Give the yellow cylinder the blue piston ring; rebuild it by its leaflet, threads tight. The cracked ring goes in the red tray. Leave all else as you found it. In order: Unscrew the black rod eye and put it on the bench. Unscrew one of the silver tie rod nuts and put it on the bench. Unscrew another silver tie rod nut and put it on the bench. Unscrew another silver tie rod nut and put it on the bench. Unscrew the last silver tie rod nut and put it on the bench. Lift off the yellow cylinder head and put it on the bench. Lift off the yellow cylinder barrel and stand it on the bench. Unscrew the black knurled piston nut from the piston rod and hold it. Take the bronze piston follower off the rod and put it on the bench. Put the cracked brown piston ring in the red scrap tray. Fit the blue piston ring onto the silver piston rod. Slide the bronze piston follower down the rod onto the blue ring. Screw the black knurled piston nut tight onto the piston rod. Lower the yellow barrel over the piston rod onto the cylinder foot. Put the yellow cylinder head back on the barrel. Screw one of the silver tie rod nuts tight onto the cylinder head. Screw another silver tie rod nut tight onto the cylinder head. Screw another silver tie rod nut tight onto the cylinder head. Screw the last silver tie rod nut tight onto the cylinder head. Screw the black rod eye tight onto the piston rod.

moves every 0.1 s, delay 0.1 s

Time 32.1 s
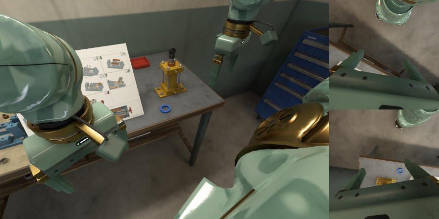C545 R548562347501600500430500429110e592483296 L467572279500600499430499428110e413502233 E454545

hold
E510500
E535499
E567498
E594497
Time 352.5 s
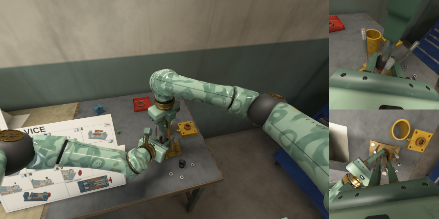C544 R501612338500600501562499578019e568566313 L502634339549547574583501445036e418565285 E487544

R499501498499442501500
R499502498499446501500
R500502498499466501500
hold
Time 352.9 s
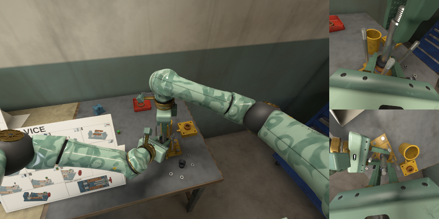C544 R501611338500600501497499600019e567570312 L502634339549547574583501445036e418565285 E487544

hold
hold
R500502499499500501513
hold
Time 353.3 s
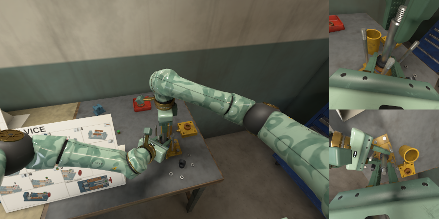C544 R501611338500600501493499600022e567570312 L502634339549547574583501445036e418565285 E487544

hold
hold
R500499500499513500500
R500499500499537499500
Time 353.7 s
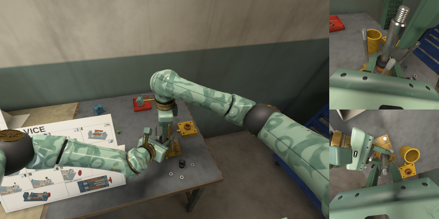C544 R501612338499600500496500600032e567571312 L502634339548547574583500445036e418565285 E487544

R500499500500553499500
R500500500500558499500
R500500500500558499500e502492502
R500499500500558499500
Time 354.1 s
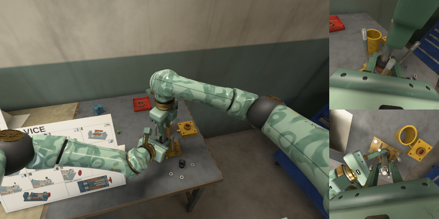C544 R501612338500600500569500573032e568566314 L502635339548547574583500445036e418565285 E487544

R500499500500557500500
R500499501500558500500
R500500500500558499500
R500500500500558499500
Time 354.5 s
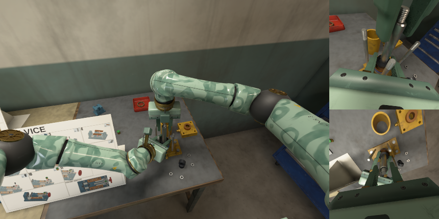C544 R501612338500600500598500482032e569560315 L502635339548547574583501445036e418565285 E487544

R500499500500558499500
R500499500500558500500
R500499500500558500500
R500499500500557499500
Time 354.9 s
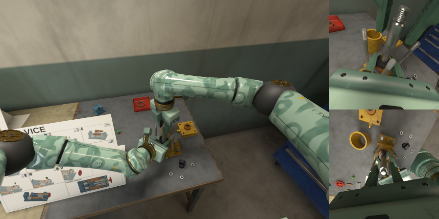C544 R501612338500600501556501417032e569556316 L502635339548547574583500445036e418565285 E487544

R500499500499558499500
R500500500499558500500
R500500500500558500500
R500499500500558500500
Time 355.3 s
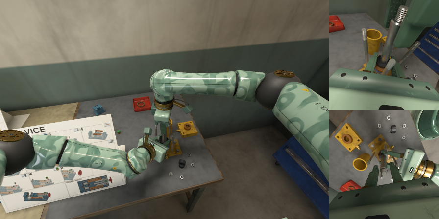C544 R501612338500600500471500404032e569550317 L502635339548547574583501445036e418565285 E487544

R500499500500558500500
R500499500500557500500
R499499500500557500500
R500500500500557500500
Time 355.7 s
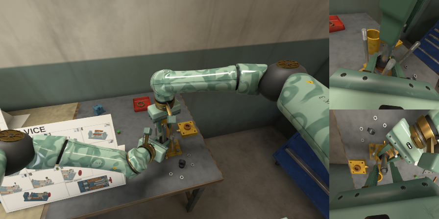C544 R501612338499600500407499463032e569544318 L502635339548547574583501445036e418565285 E487544

R500500500499558500500
R500499500499557500500
R500499501500544500475
R500499500500521500500
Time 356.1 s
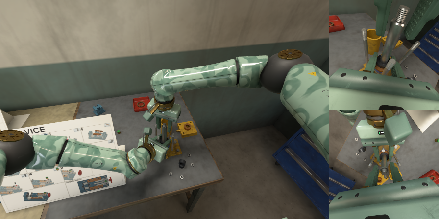C544 R501612338499600500415500552024e567537318 L502635339548547574583500445036e418565285 E487544

hold
R500500499500500500500
R500500499500487500500
R500500499500463500500
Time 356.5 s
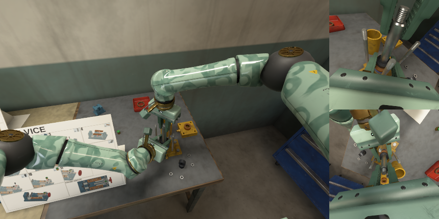C544 R501612338499600500416499554019e567537318 L502635339548547574583501445036e418565285 E487544

R500500499500446500500
R501500499500442500500 L501501500
R501500499500442500500
R501500499500441500500
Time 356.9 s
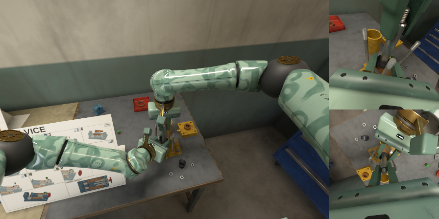C544 R501612338500600500403500478019e568542318 L502635339548547574583501445036e418565285 E487544

R500500500500441500500
R500500500500441500500
R501500499500442501500
R501500499500442501500
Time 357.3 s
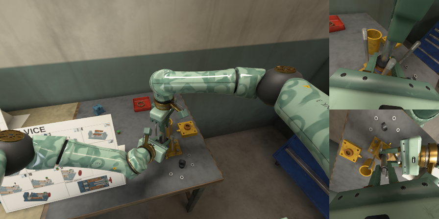C544 R501612338500600500457500410019e569547317 L502635339548547574583501445036e418565285 E487544

R500500499500442500500e502517497
R500501499500442500500
R500501499499442501500 L500501501
R500501499499442501500
